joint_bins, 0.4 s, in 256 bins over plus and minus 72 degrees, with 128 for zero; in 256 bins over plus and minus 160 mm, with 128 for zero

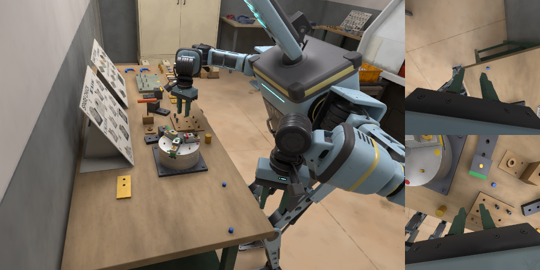R joints 117 47 -83 115 92 -96 29, 460 -205 118, 0 1 -100, 62 -78 0, 31. L joints 130 85 -84 120 -80 104 -83, 383 428 182, 0 0 -100, 87 -49 0, 36. Torso joints 385. Base. Camera 714 813 661, -28 -80 -53, -96 28 8

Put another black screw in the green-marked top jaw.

119 147 127 127 120 134 79 73 128 128 128 128 128 128 128 83 128 128 128 128
